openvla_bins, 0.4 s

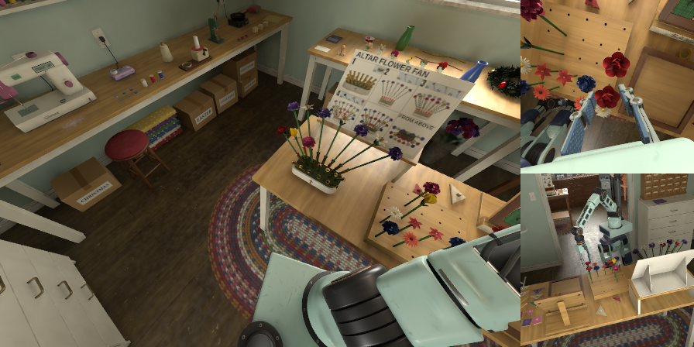R 707 219 545, -4 45 89, 100 9 0, 51. Base. Camera 787, 0 -57 -82

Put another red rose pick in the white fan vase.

130 97 85 128 125 124 78 128 128 128
